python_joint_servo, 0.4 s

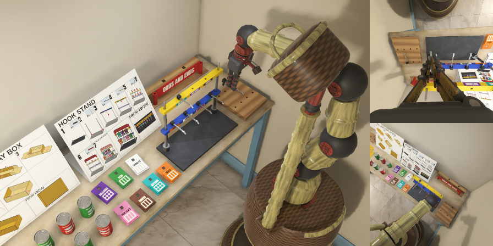R joints -3 -19 22 107 0 61 -10, 456 21 284, 15 0 -99, -23 97 -3, 5. Torso joints 59. Base. Camera -422 840 1481, 52 -35 -78, -54 -84 1
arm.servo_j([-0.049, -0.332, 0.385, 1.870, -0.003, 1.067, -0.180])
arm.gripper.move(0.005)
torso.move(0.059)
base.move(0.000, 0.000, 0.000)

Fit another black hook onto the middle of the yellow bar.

arm.servo_j([-0.305, -0.346, 0.348, 1.833, -0.076, 1.116, 0.114])
arm.gripper.move(0.000)
